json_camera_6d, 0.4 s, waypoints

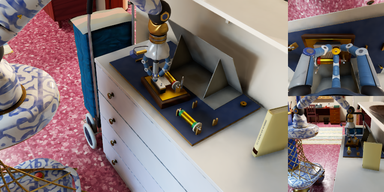R 43 -79 1187, -2 75 66, 9 -66 75, 27, tips 0 -21 146, 18 11 146, -18 11 146. Base. Camera 801, 3 -75 -66
{"arm": {"position": [0.043, -0.079, 1.187], "rotation": [-0.996, -0.074, 0.050, 0.086, -0.660, 0.747], "gripper": 0.027, "thumb": [0.000, -0.021, 0.146], "index": [0.018, 0.011, 0.146], "middle": [-0.018, 0.011, 0.146]}, "base": [0.000, 0.000, 0.000]}

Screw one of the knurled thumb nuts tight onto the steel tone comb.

{"arm": {"position": [0.043, -0.079, 1.186], "rotation": [-0.996, -0.073, 0.043, 0.080, -0.659, 0.748], "gripper": 0.005, "thumb": [0.000, -0.015, 0.145], "index": [0.010, 0.006, 0.145], "middle": [-0.012, 0.007, 0.145]}, "base": [0.000, 0.000, 0.001]}
